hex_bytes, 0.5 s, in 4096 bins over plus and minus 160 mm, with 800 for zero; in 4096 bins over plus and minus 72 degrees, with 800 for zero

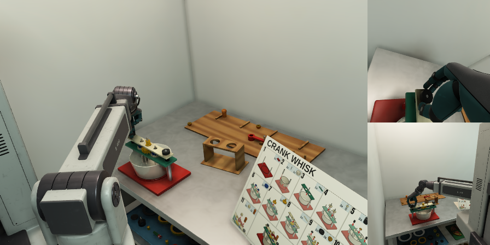R -290 690 1264, 1 100 -1, -15 1 99, 29, tips 14 25 122, 24 69 123, 6 70 123, -8 29 71, -17 30 63. Base. Camera 1701, -5 47 88, 99 11 0

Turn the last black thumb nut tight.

7FD7EB7FE7FA7F8259AF580080080080080D80080080080080480781E7F9811822800800800
